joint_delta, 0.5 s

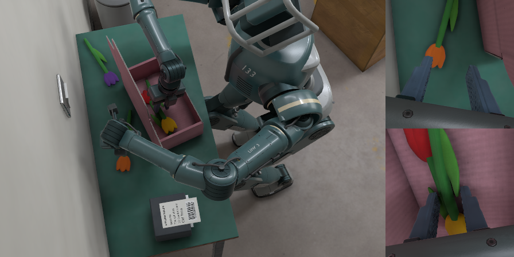R joints 97 25 -101 123 -104 80 3, 371 -39 40, 25 3 -97, -96 -13 -25, 28. L joints 111 27 -108 78 -58 80 -62, 518 96 147, -7 -22 -97, -95 31 0, 44. Torso joints 247. Base. Camera 489 728 1648, -11 -38 -92, -95 31 -2

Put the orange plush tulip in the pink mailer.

R501500501500501500500500 L420413456414517419650500 T499 B500500500
